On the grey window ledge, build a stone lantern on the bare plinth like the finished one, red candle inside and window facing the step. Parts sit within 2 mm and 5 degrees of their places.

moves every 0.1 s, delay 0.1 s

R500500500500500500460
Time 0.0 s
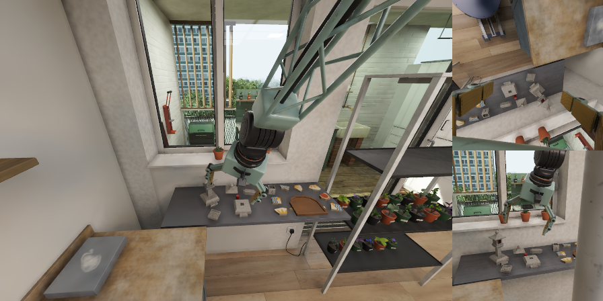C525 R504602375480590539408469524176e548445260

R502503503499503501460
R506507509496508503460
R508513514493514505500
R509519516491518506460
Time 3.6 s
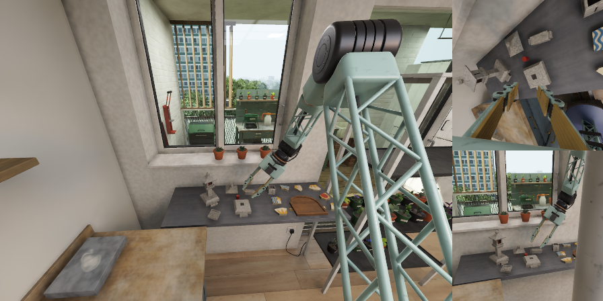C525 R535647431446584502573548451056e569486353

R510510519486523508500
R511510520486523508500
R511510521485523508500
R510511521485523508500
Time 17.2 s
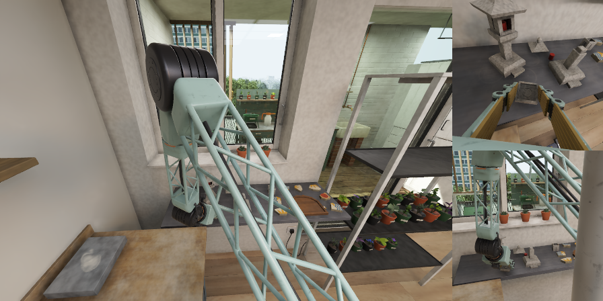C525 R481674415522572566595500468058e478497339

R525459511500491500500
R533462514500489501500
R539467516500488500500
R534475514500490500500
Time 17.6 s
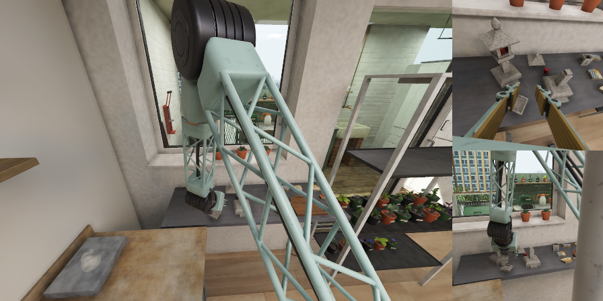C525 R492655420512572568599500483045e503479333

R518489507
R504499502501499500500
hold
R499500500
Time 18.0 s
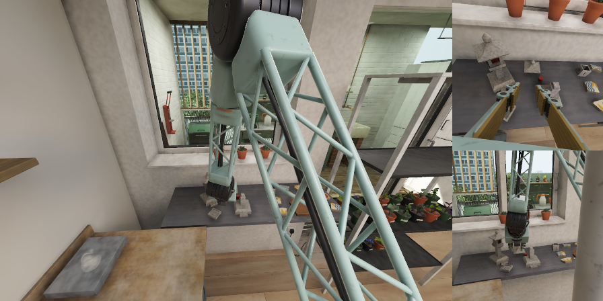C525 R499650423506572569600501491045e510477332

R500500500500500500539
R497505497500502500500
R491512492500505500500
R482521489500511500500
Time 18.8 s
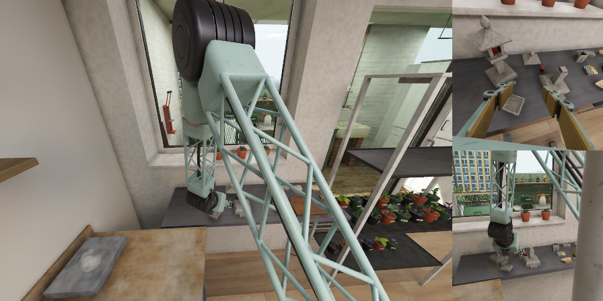C525 R488663417523572565594501466084e485490335

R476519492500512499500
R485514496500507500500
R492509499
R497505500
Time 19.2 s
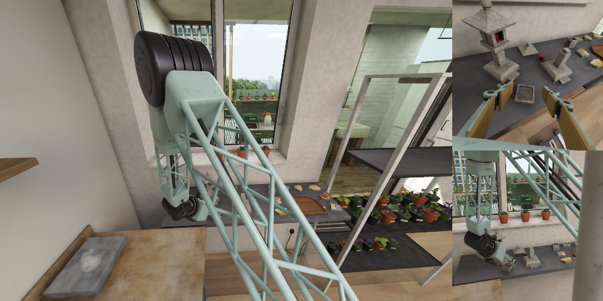C525 R480669414534571561587500451084e474497335

R500503501
hold
R501501500
hold
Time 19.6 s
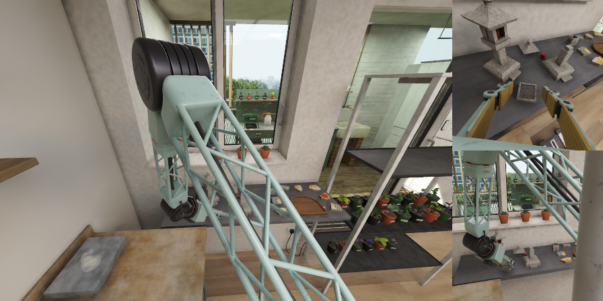C525 R479671414534571561587500451084e473498336

hold
hold
R501504501
R502509503
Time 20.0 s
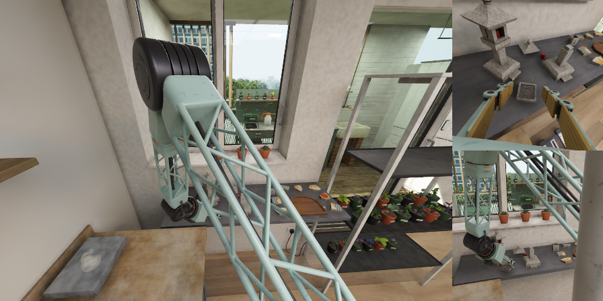C525 R479671414534572561587500451084e474498336

R503513505
R503513506
R502510505
R502508503
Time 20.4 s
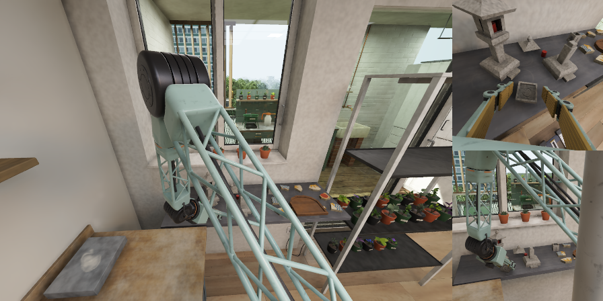C525 R480676416534572561587500451084e473502339

R501504502
hold
hold
R500499500500500500461
R500500500
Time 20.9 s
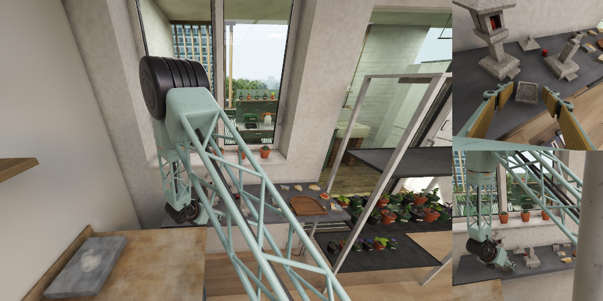C525 R481678417534572561587500451084e472503341

hold
hold
hold
hold
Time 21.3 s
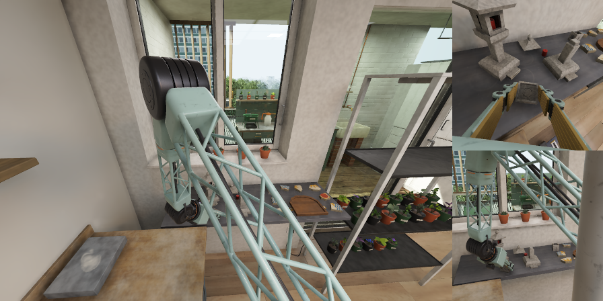C525 R481678417534572561587500451057e472503341

hold
hold
R500490500499499500500
R501478500500498500500
R508465502500495500500
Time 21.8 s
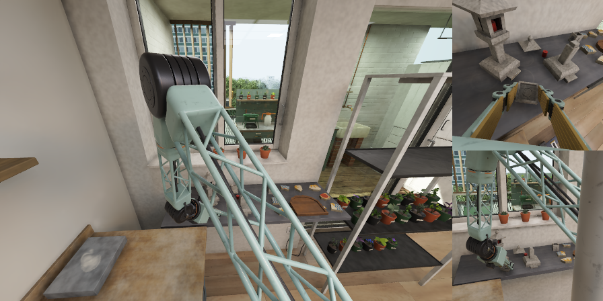C525 R481674417533572561588500453057e474500339

R515458506500491500500
R526457510500487500500
R532461512500484500500
R537469514500483500500
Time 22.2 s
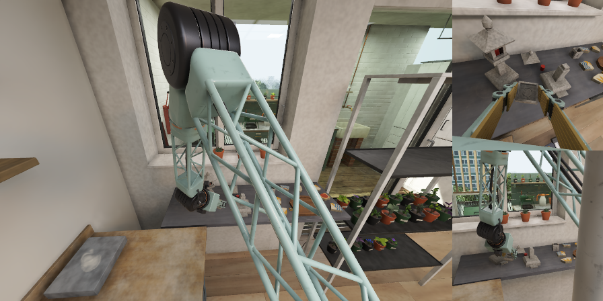C525 R490657420521572566595500470057e493484333

R539473514500484500500
R539478513501485500500
R539482513501486500500
R539485513501487500500
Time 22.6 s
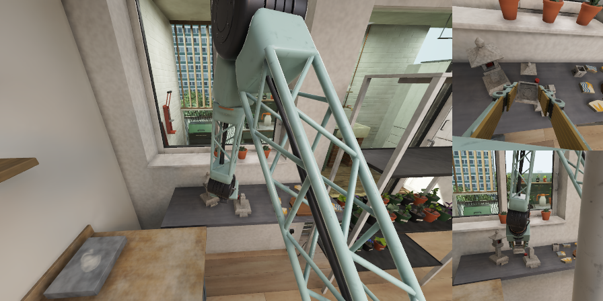C525 R505648425507572569599500490057e512476332

R541489513500488500500
R537494512500491500500
R528501509501494500500
R517505506
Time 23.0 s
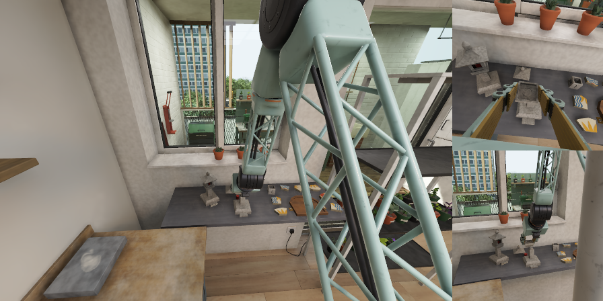C525 R521644431495572569600501506057e532472333

R508506503501500499500
R503505501
R500503500
R500501500
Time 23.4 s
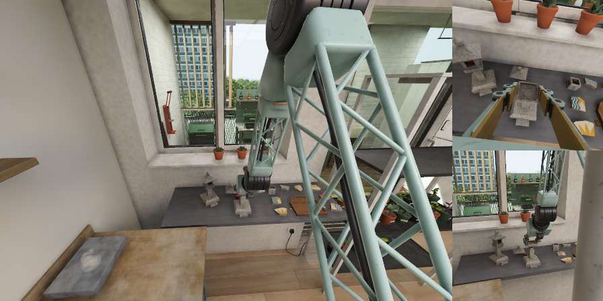C525 R524646432495572570600500507057e536474337

R500500500
hold
hold
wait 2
R500504500
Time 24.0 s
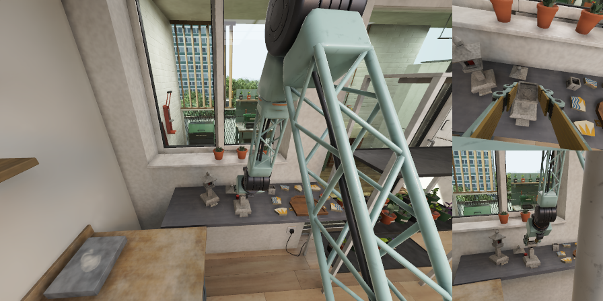C525 R524647432495572570600500507057e535474337

R500508500
R500510500
R500508499
R500506500
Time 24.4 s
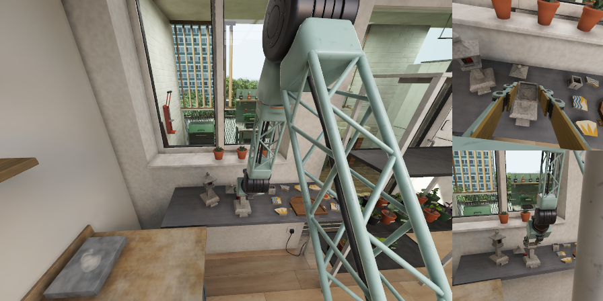C525 R524650432495572570600500507057e535476340

R500506500
R500504500
R500502500
hold
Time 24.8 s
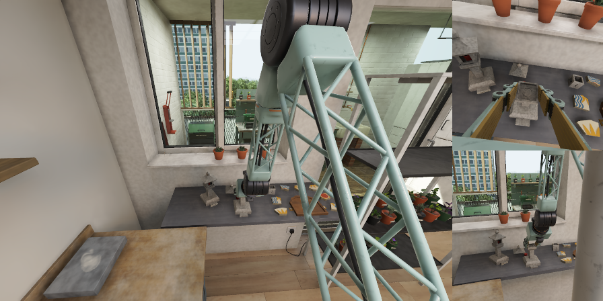C525 R524652432495571570600500507057e534478342

R500501500
hold
hold
R500501500500500500516
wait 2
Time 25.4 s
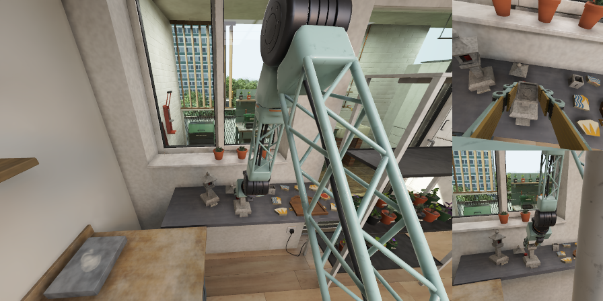C525 R524652432495571570600500507057e534478342

hold
hold
hold
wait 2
R501491494
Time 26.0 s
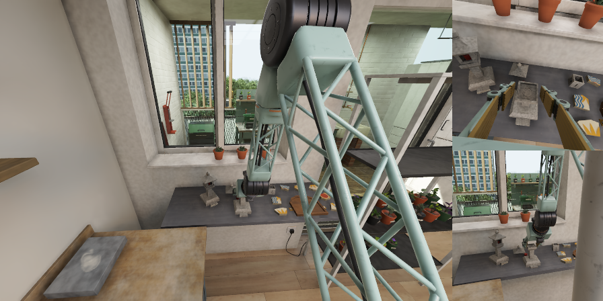C525 R524652432495571570600500507074e534478342

R502480490501499500500
R508466492504497501500
R515458500507495501500
R522454507509492502500
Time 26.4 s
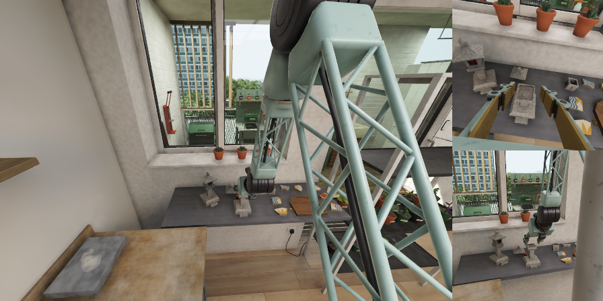C525 R528640430492568573599500511074e540470332

R525452512510490502460
R527454518510488502500
R527455521511487502500
R527458523511486501500
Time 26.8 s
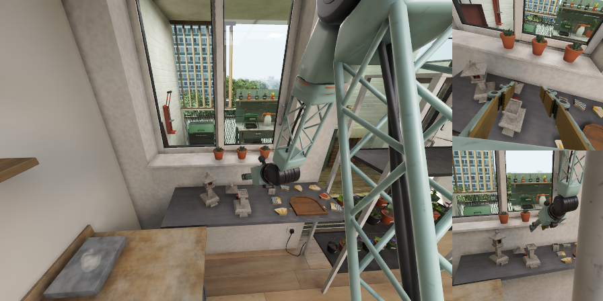C525 R537622435480558579597500525069e552465324

R526461525511485500500
R523470529510483499500
R521480534508482498500
R514496534506480497500
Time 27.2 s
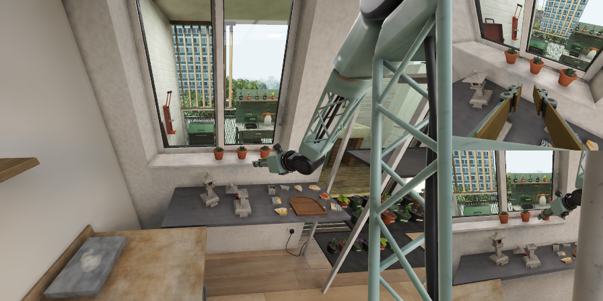C525 R548606448460548578587493549034e569465323

R501518527502478497500
R490536519499476497500
R483544513497474496500
R481545507497473494500
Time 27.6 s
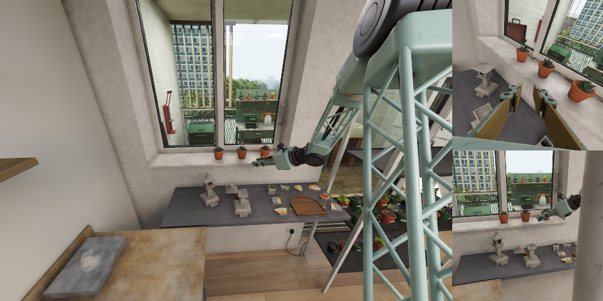C525 R547616457441551562568490573034e578474336

R480546503496473492500
R479546501495473491500
R478546499495473489500
R479547499495474488500
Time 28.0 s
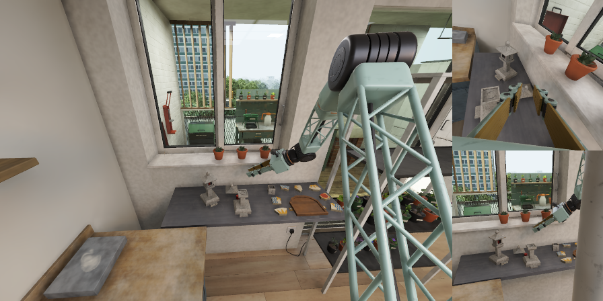C525 R538635458428562531532490594034e581491355

R478548498495476487500
R478548497495477487500
R477545496496480488500
R480540497496485490500
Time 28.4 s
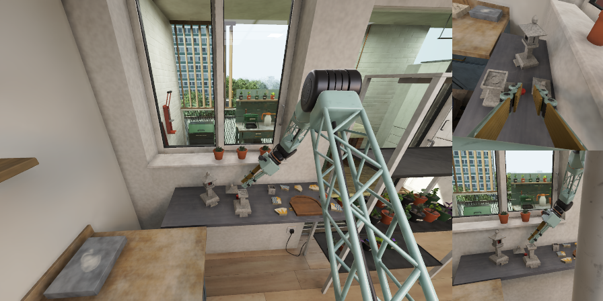C525 R528658456436577497491496599034e571510375

R485531497497492494500
R489523498499497498500
R493514498500500500500
R496507499500500500500
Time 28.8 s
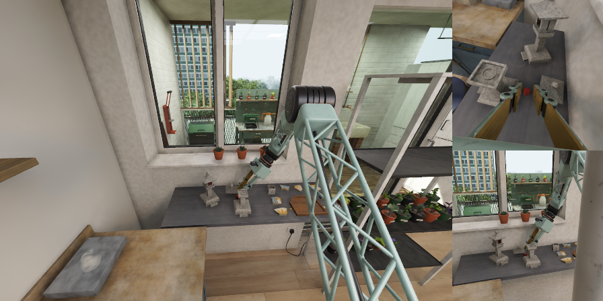C525 R523668456440580489482500598034e566517380

R499503500
R500502500
R500501500
hold
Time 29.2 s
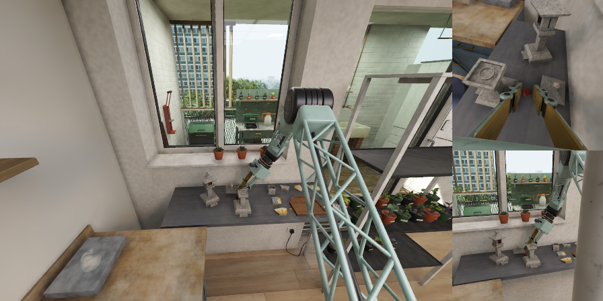C525 R522670455440580489482500598034e565519381

hold
R500501500
R498505500
R497509500
R496511499
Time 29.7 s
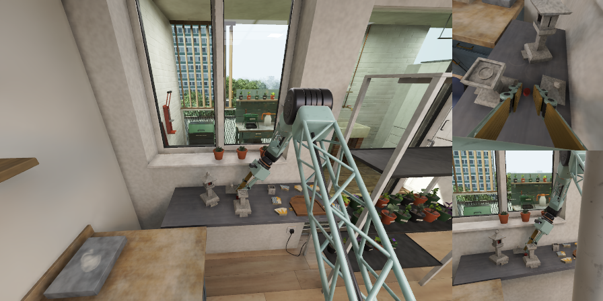C525 R522672456441580489482500598034e565520382

R495511499
R495510499
R497508500
R499504500
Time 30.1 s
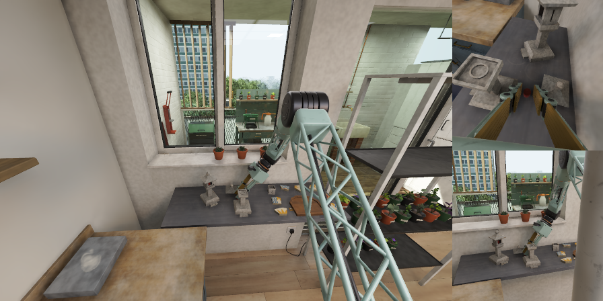C525 R520676455440580489482500598034e564522383

hold
hold
R500500500500500499481
hold
hold
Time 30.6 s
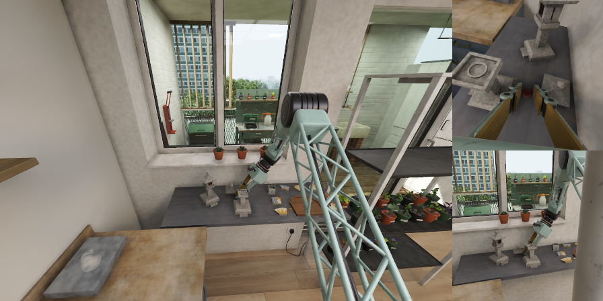C525 R520676455441580489482500598034e564522384

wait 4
R500500500500500500492
hold
hold
R500491500
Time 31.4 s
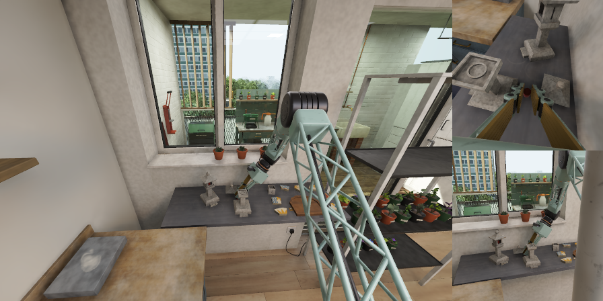C525 R520676455441580489482500598021e563522384

R501482500500502500500
R504474502500507500500
R507471504500513500500
R511468503500519501500
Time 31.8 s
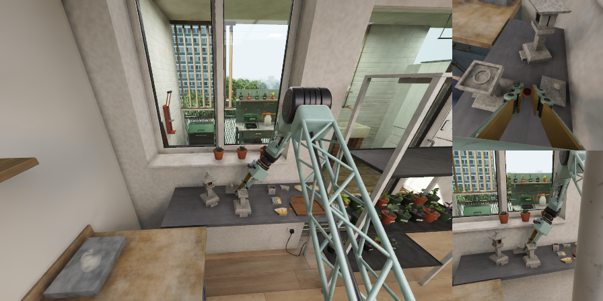C525 R521668456441580494489500599021e565514378

R513465502500523501500
R513464498500526500500
R510465494499528499500
R507468488499528499500
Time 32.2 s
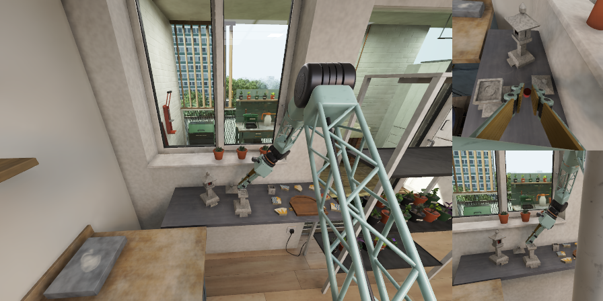C525 R525656456440579512520500598021e567501367

R505470483499528499500
R501475477500528499500
R498479471499527499500
R496487469499523499500
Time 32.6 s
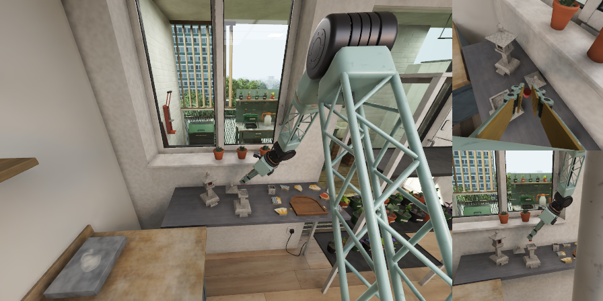C525 R527642448453579539563500578021e560478344

R495492470499519499500
R494499475498514500500
R494503478498509500500
R495507485499505500500
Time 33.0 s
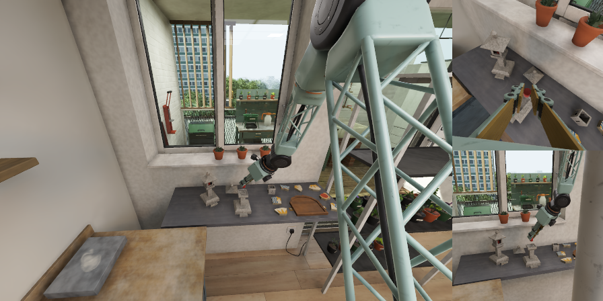C525 R526639436465580549581500558021e554470333

R496507492
R498505497
R500504499
hold
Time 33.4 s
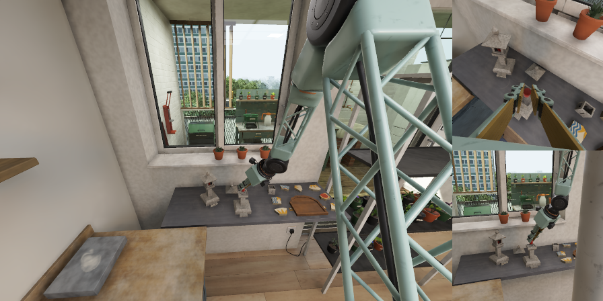C525 R525641433467580550583500556021e553470333

hold
hold
hold
hold
R499505500
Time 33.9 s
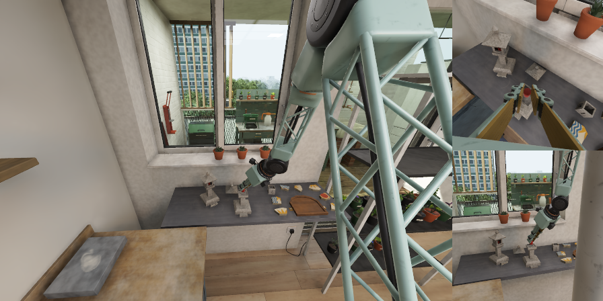C525 R525642432467580550583500556021e553470334

R500510500
R500511500
R500508500
R500505500
